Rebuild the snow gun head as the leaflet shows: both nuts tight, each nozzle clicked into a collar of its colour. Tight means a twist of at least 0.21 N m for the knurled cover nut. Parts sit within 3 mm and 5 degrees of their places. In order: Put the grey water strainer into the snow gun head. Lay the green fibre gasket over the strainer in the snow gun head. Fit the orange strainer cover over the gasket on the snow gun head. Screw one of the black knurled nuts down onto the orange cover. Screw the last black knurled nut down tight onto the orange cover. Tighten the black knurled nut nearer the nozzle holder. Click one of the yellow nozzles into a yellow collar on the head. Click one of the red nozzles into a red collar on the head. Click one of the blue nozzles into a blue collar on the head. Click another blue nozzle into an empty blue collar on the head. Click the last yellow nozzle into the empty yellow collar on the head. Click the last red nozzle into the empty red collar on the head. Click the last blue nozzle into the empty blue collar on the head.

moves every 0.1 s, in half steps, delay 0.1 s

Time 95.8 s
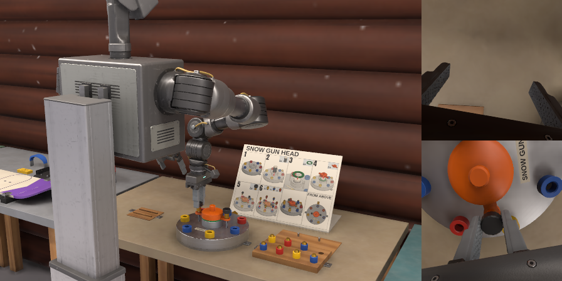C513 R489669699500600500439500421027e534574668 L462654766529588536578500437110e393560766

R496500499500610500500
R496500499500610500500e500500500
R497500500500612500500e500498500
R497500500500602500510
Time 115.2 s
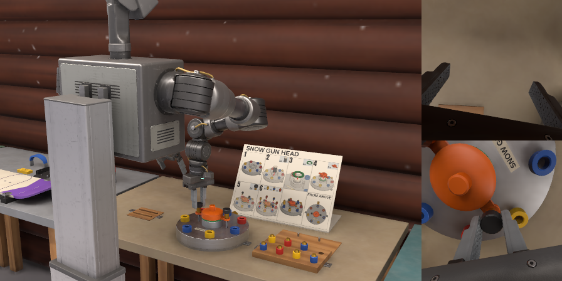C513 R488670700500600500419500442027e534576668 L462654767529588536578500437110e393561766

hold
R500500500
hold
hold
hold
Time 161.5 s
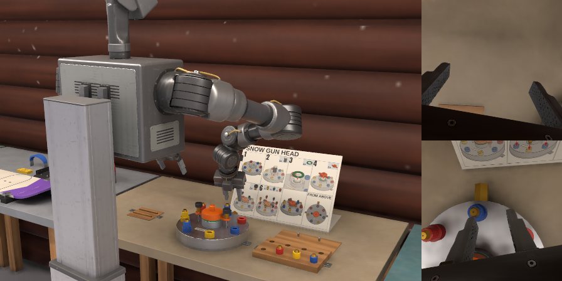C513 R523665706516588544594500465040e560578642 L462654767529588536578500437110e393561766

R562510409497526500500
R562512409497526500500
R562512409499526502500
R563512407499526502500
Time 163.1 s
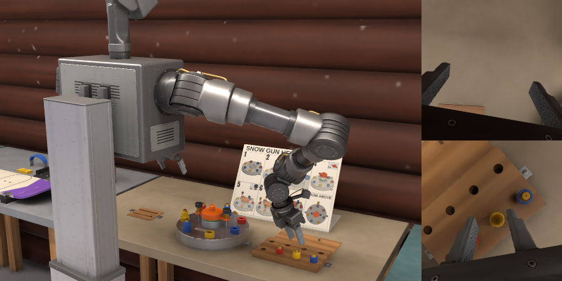C513 R570677636537591521549500413040e577575578 L462654766529588536578500437110e393561766

hold
hold
hold
R500518500
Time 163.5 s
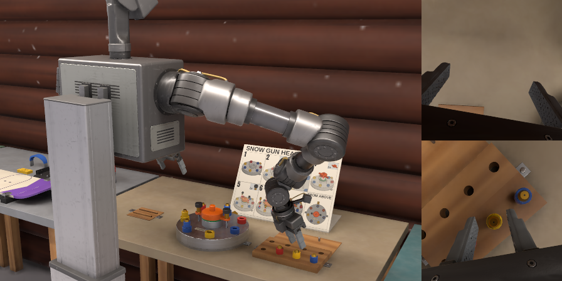C513 R571679636537591520547500412040e577576579 L462654767529588536578500437110e393561766

R500536500
R500546500
R499540502
R499524502
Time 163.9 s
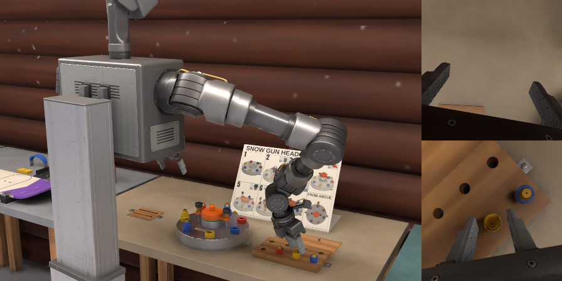C513 R571685636537591520547500412040e576579580 L462654767529588536578500437110e393561766

R498508499
hold
R500500500500500500472
hold
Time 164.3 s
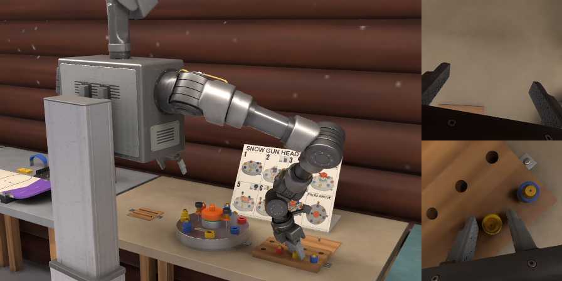C513 R571688636537591520547500412040e575581581 L462654766529588536578500437110e393561766

hold
R500500500
hold
hold
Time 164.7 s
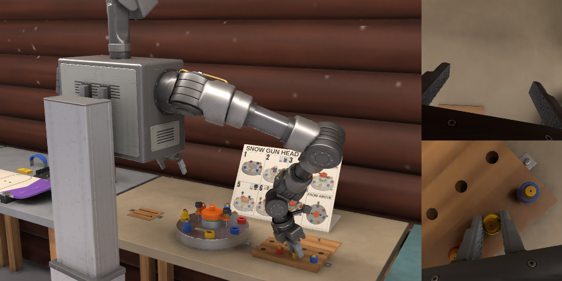C513 R571688636537591520547500412023e575581581 L462654767529588536578500437110e393561766

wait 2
R500478500
R496454502500498500500
R479434509500488500500
R455432519498476499500
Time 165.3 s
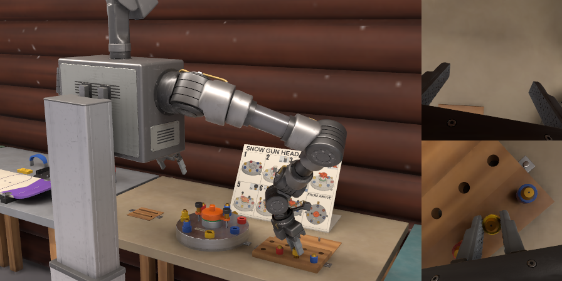C513 R570684636537591520548500412023e576579580 L462654767529588536578500437110e393561766

R426442531498468499500e509484526
R408460540500466500500e504500550
R396476544500464500500e499514568
R393484544500464500500
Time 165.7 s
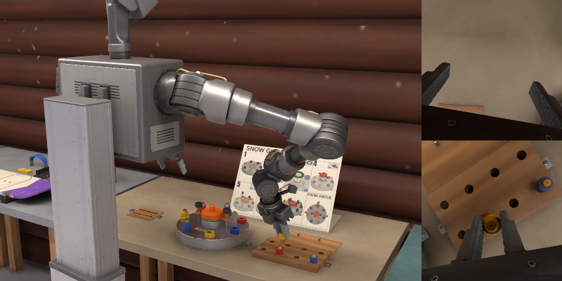C513 R557672642533591527564500423023e577575584 L462654766529588536578500437110e393561766

R390488545500464500500
R390490545499464502500
R390488545499464502500e468522639
R391488543500464500500e454516656
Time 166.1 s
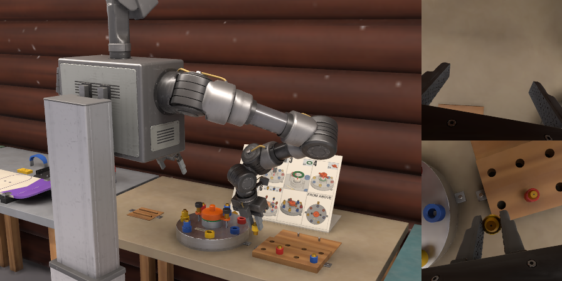C513 R535669651524591535582500442023e575581603 L462654766529588536578500437110e393561766

R393488544498464499500e437510666
R393490544498464499500e417504666
R400496542500466500500e410488652
R407504535500470500500e421498611
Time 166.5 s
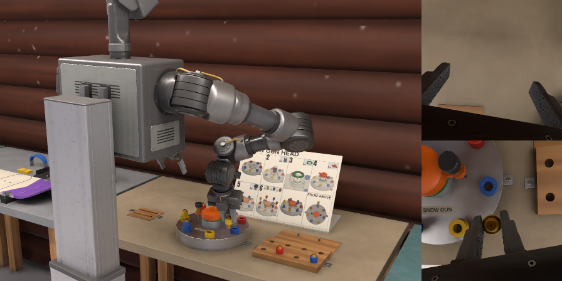C513 R513667660515591539594500465023e563583635 L462654767529588536578500437110e393561766

R435520523500476500500e469530520
R465532512500482500500e514552446
R492526501e528542439
R501508498502496501500
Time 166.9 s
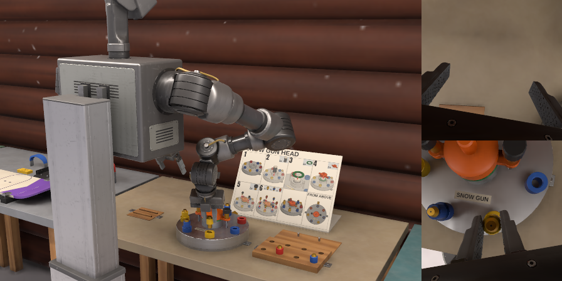C513 R498671666508591541598499483023e554588644 L461654767529588536578500437110e393561766

hold
hold
hold
hold
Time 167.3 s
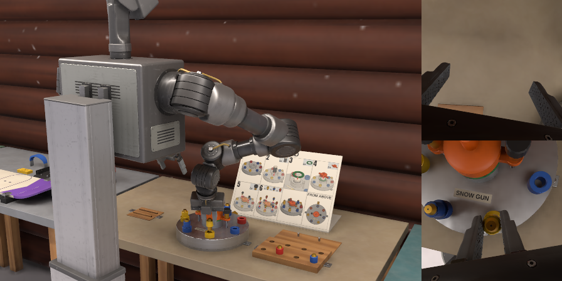C513 R498672666507591542599500484023e556590640 L462654766529588536578500437110e393561766

hold
R504500498
hold
R500500500
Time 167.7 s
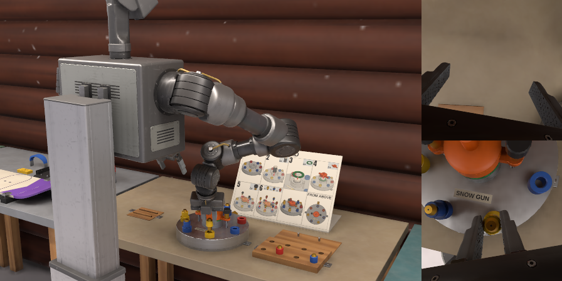C513 R499672665507591542599500484023e556590640 L462654766529588536578500437110e393561766

hold
hold
hold
R501502498
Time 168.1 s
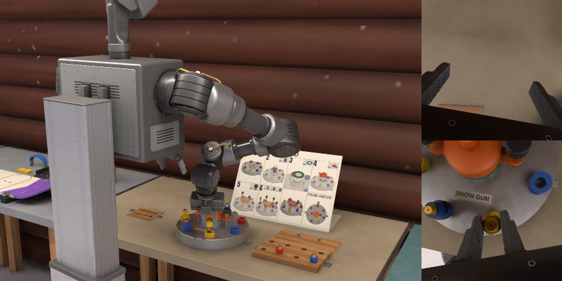C513 R498672666507591542599499484023e556590639 L462654767529588536578500437110e393561766

R500506500499500502500
R500510500
R500514500
R498516499
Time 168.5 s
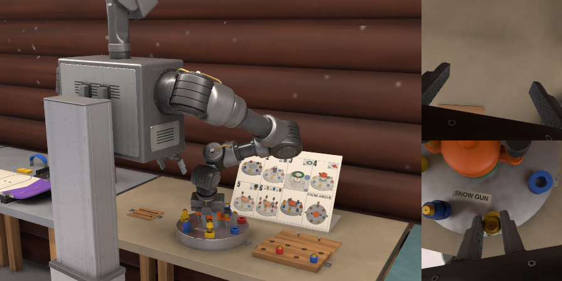C513 R499673666507591541599500484023e557591637 L462654767529588536578500437110e393561766

R498518499
R501522498
R501522498
R503520500
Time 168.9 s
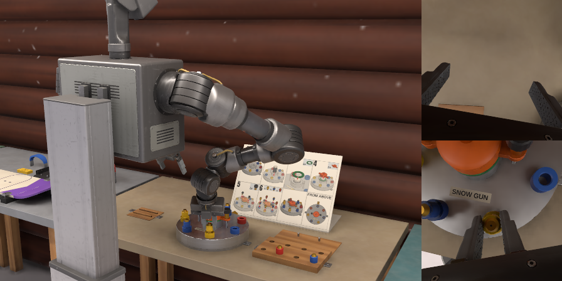C513 R498676666507591542599500484023e559593632 L462654767529588536578500437110e393561766

R503518500
R502516501
R502514501
R501508498
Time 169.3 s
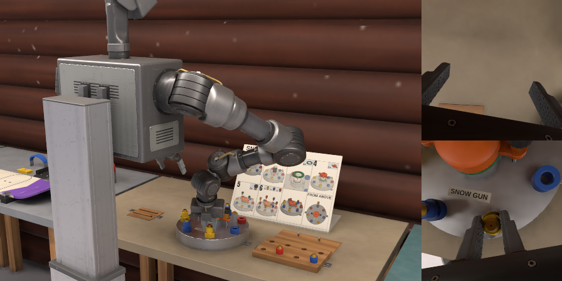C513 R498677666506590542599500484023e560594630 L461654766529588537578500437110e393561766

R501500498
R501498498
hold
hold
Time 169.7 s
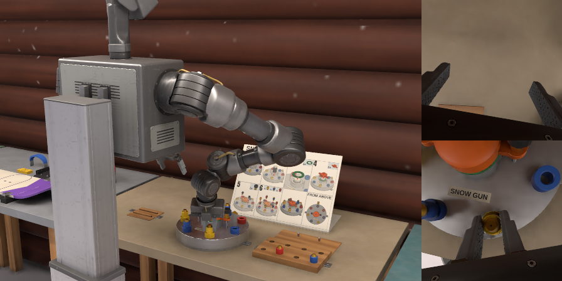C513 R498677666506591541599500484023e559594631 L462654767529588536578500437110e393561766

hold
hold
R500500500
hold
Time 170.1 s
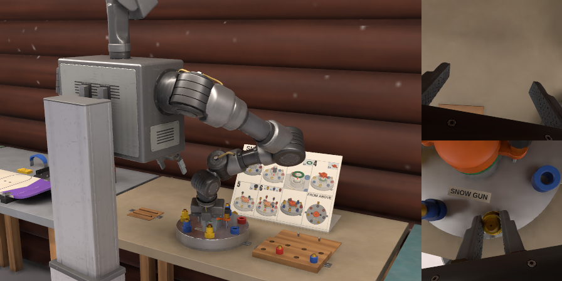C513 R498677666506591541599500484023e559594631 L462654767529588536578500437110e393561766

hold
hold
R500500500500500500517
hold
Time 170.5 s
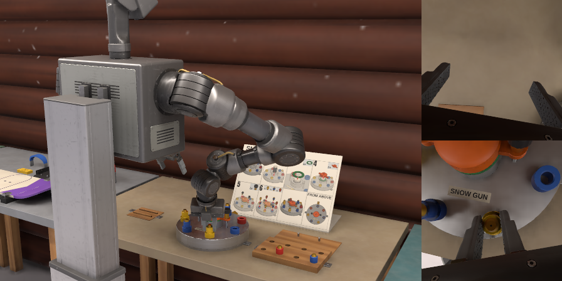C513 R498677666506591541599500484023e559594631 L462654767529588536578500437110e393561766

hold
hold
R500492497
R500470497
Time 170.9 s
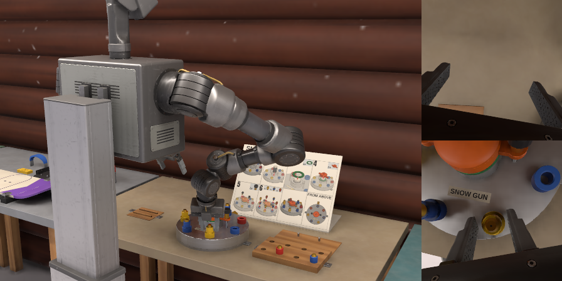C513 R498677666506591541599500484040e559594631 L462654767529588536578500437110e393561766

R512452496500506500500
R541444487501518498500
R572450478501528498500e515430538
R596468468500532500500
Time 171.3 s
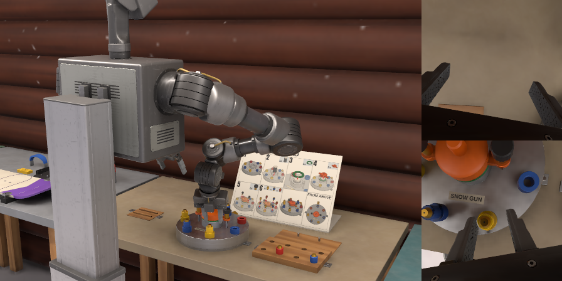C513 R503668664509590541597500477040e558589638 L462654767529588536578500437110e393561766

R611486461498534499500
R614498456498536499500
R610502458501536498500
R609502460501536498500
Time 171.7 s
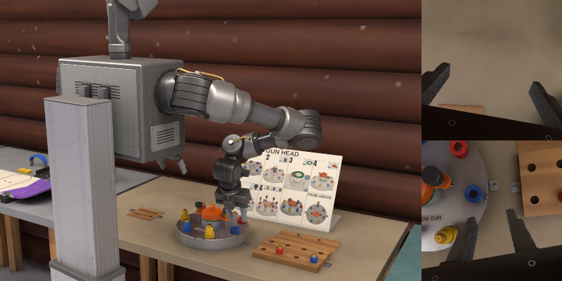C513 R525665656520591537589500454040e570580623 L462654766529588536578500437110e393561766

R607502460500534500500
R608506461500534500500e523472374
R598520462501532498500e512482400
R582542470501532498500e501504432
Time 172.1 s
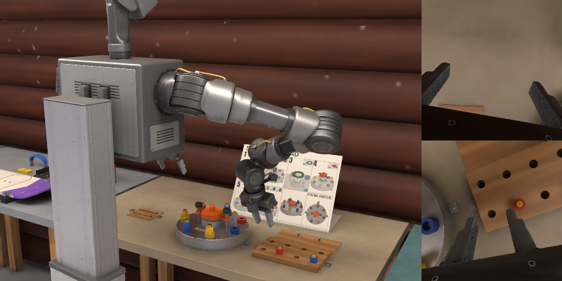C513 R547666648528591531575500434040e577575595 L462654767529588536578500437110e393561766

R558560477500528500500e493524461
R531558488502522501500e488528489
R511544495501514498500
R500522500
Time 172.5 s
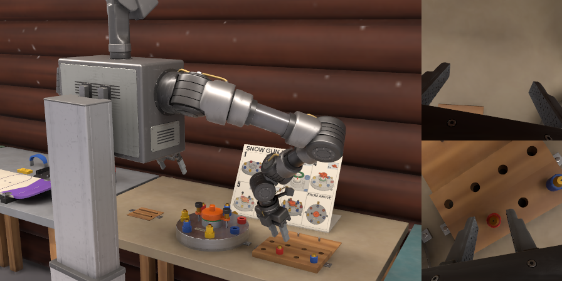C513 R558677644534590526561500421040e577578586 L462654766529588536578500437110e393561766

R497506500500502500500
hold
hold
hold
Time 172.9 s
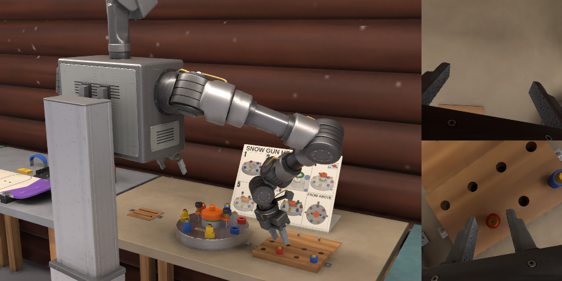C513 R558679644534590526560500420040e576580587 L462654766529588536578500437110e393561766

hold
hold
R499498502
hold
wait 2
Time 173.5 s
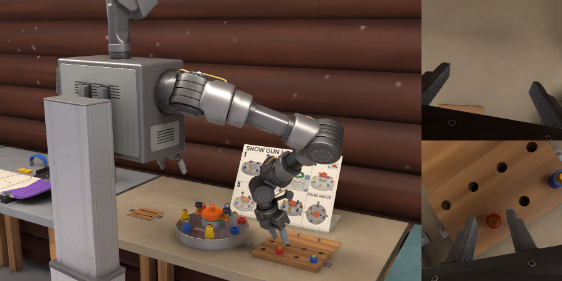C513 R558679644534590526560500420040e576580587 L462654766529588536578500437110e393561766

R499518502
R500538503501500498500
R499548502
R500540500
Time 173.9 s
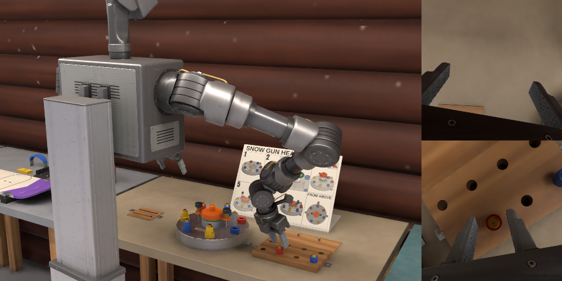C513 R558684644535590526560500420040e575582588 L462654767529588536578500437110e393561766

R498524499
hold
hold
R500500500500500500472
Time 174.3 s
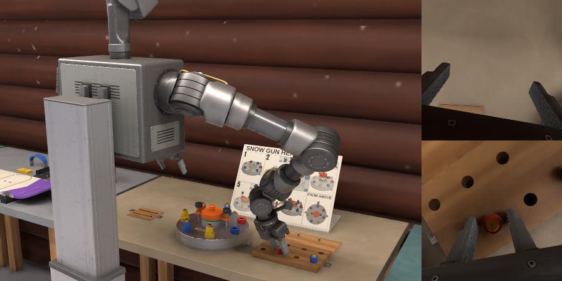C513 R558688644535590526560500420040e574585588 L462654767529588536578500437110e393561766

hold
R500502500
hold
hold
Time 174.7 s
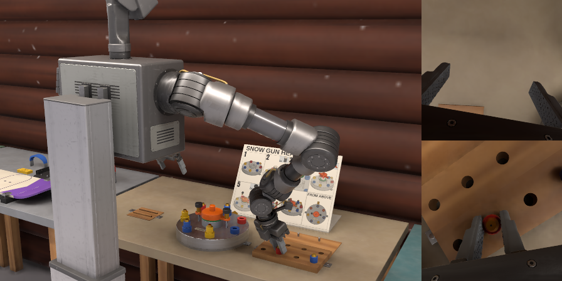C513 R558688644535590526560500420023e574585588 L462654766529588536578500437110e393561766

hold
R500480500
R498458503
R492442519500494500500
R479438537500486500500e512472531
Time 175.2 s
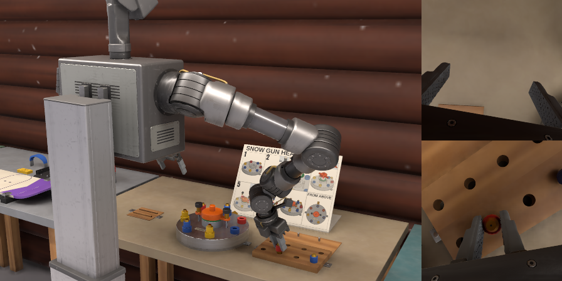C513 R558684645535590526560500420023e575583587 L462654767529588536578500437110e393561766

R466446562500478500500e508478562
R457460582500476500500
R451476590499476502500
R450482592500474500500
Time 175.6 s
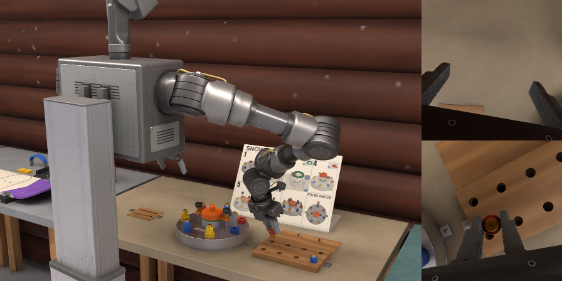C513 R551674656531590531570500429023e576579598 L462654766529588536578500437110e393561766

R450484592500474500500
R447484592500474500500
R446484594500474500500e474492592
R448486591500476500500
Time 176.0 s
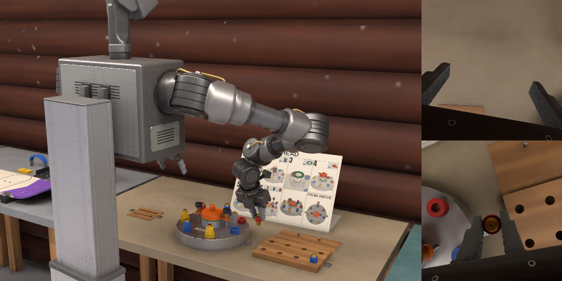C513 R541670675525590536582500443023e572580616 L462654766529588536578500437110e393561766

R452488586500476500500
R457494575500478500500
R471510551500484500500
R483524527502488501500
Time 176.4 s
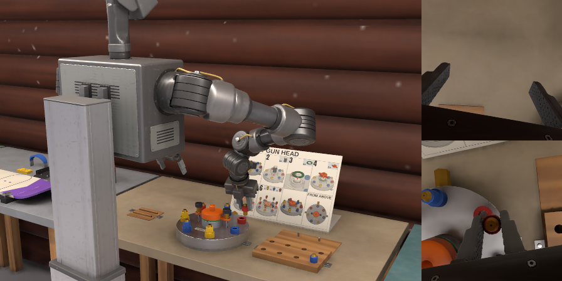C513 R531668692519590539590500457023e566579632 L462654767529588536578500437110e393561766

R494522508
hold
hold
hold
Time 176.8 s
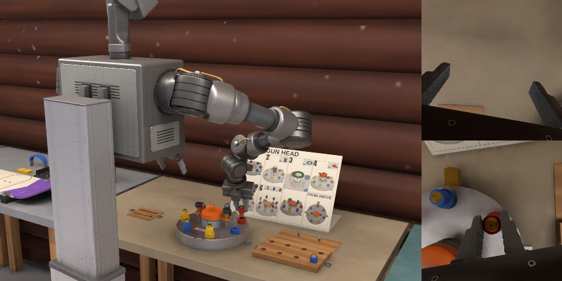C513 R529672696516590540593500462023e565582633 L462654766529588536578500437110e393561766

hold
R500502500500500497500
R501506498
R501510498
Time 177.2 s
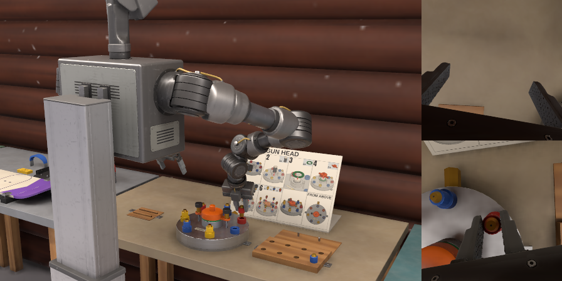C513 R529672696517590540593500462023e564582633 L462654767529588536578500437110e393561766

R501514498
R498518499
R498520499
R500522500
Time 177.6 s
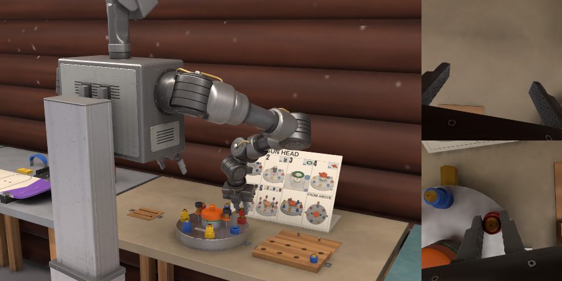C513 R529674696517590540593499462023e564583633 L462654767529588536578500437110e393561766

R500522500
R500520500
R502522501
hold
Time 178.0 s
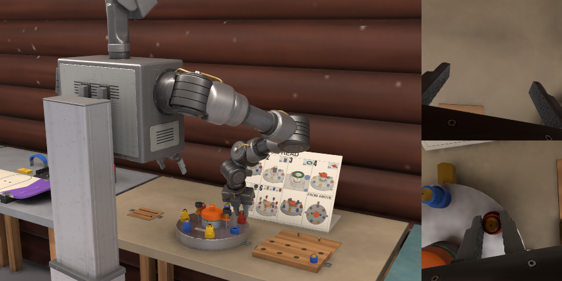C513 R529677696518590541593499462023e563585632 L462654766529588537578500437110e393561766

hold
R500506500
R500500500
R500498500
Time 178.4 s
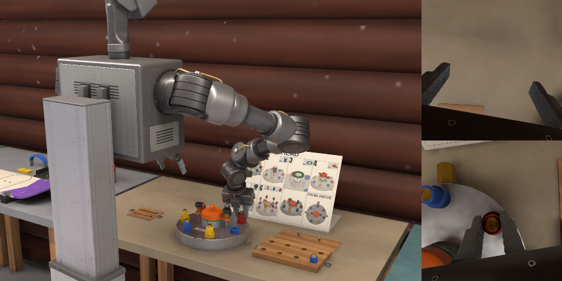C513 R529678696517590541593499462023e563585632 L462654766529588536578500437110e393561766

hold
hold
hold
hold
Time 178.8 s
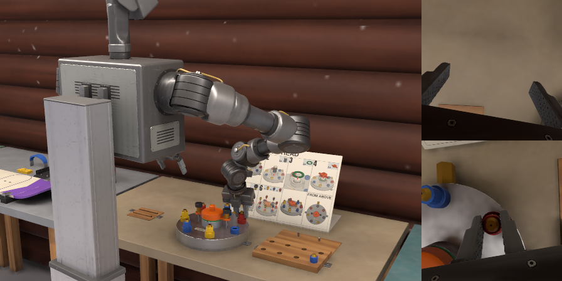C513 R529678696517590540593499462023e563585632 L462654766529588536578500437110e393561766

R500498500500500500517
hold
hold
hold
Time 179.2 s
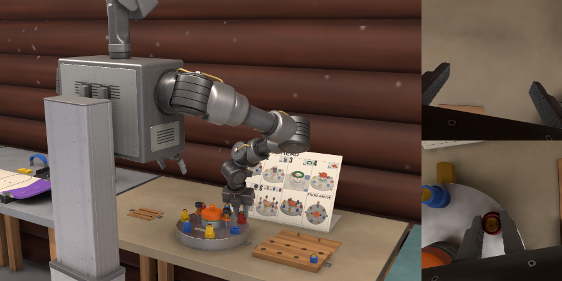C513 R529678696517590540593499462024e563585632 L462654767529588536578500437110e393561766

hold
hold
R498490499
R498468499
